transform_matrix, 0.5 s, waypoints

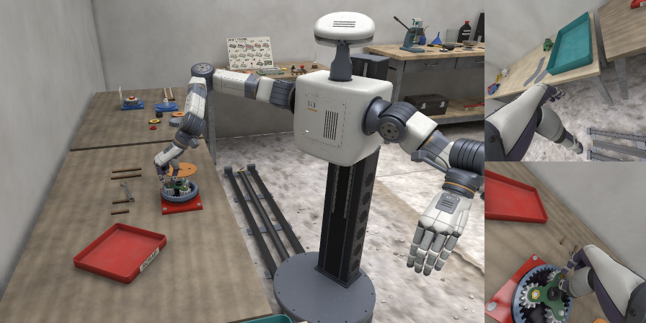R 534 -349 82, -1 0 -100, 91 -41 0, 2, tips 15 35 124, 16 58 125, 7 45 63, -10 43 56, -22 42 51. L 409 473 188, 0 0 -100, -100 0 0, 96, tips 15 12 123, 21 -106 124, 4 -106 125, -13 -107 122, -28 -104 102. Base. Camera 1121 652 705, -62 -65 -44, -72 69 -1
right matrix: 0.413 0.911 -0.007 0.534 0.911 -0.413 -0.005 -0.349 -0.007 -0.004 -1.000 0.082; gripper: 0.002; thumb: 0.015 0.035 0.124; index: 0.016 0.058 0.125; middle: 0.007 0.045 0.063; ring: -0.010 0.043 0.056; little: -0.022 0.042 0.051
left matrix: -0.001 -1.000 0.001 0.409 -1.000 0.001 -0.001 0.473 0.001 -0.001 -1.000 0.188; gripper: 0.096; thumb: 0.015 0.012 0.123; index: 0.021 -0.106 0.124; middle: 0.004 -0.106 0.125; ring: -0.013 -0.107 0.122; little: -0.028 -0.104 0.102
base: 0.000 0.000 0.000

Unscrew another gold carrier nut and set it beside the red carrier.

right matrix: -0.045 0.999 -0.002 0.533 0.999 0.045 0.000 -0.350 0.000 -0.002 -1.000 0.083; gripper: 0.000; thumb: 0.016 0.047 0.120; index: 0.018 0.046 0.121; ring: -0.010 0.042 0.056; little: -0.021 0.041 0.051
left matrix: -0.001 -1.000 0.000 0.409 -1.000 0.001 0.000 0.473 0.000 0.000 -1.000 0.188
